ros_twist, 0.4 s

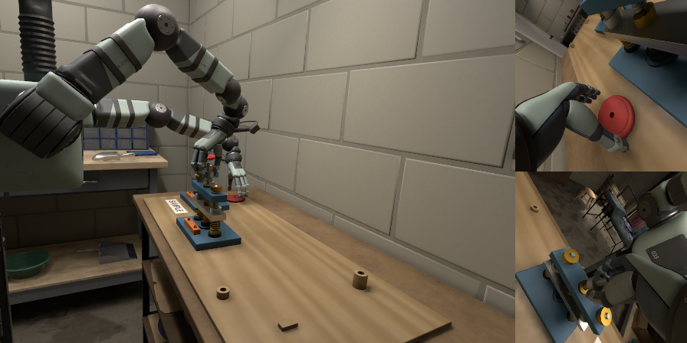R 423 -101 182, 0 0 -100, -96 -28 0, 23, tips 12 22 104, 20 57 105, 6 57 105, -9 34 55. L 629 174 42, 0 0 -100, 0 100 0, 81, tips 13 13 102, 17 -92 103, 4 -92 104, -11 -93 101. Base. Camera 145 -887 353, 47 86 -19, 88 -47 6

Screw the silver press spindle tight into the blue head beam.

right_twist: {linear: {x: 0.001, y: -0.001, z: 0.000}, angular: {x: 0.00, y: -0.01, z: -1.92}}
right_gripper: {position: 0.005}
right_thumb: {thumb_x: 0.002, thumb_y: 0.031, thumb_z: -0.011}
right_index: {index_x: 0.000, index_y: -0.016, index_z: -0.005}
right_middle: {middle_x: -0.001, middle_y: -0.016, middle_z: -0.008}
right_ring: {ring_x: 0.000, ring_y: -0.001, ring_z: -0.010}
left_twist: {linear: {x: 0.001, y: 0.000, z: 0.000}, angular: {x: 0.00, y: 0.00, z: 0.00}}
left_gripper: {position: 0.081}
left_thumb: {thumb_x: 0.000, thumb_y: 0.000, thumb_z: 0.000}
left_index: {index_x: 0.000, index_y: 0.000, index_z: 0.000}
left_middle: {middle_x: 0.000, middle_y: 0.000, middle_z: 0.000}
left_ring: {ring_x: 0.000, ring_y: 0.000, ring_z: 0.000}
cmd_vel: {linear: {x: 0.000, y: 0.000}, angular: {z: 0.000}}
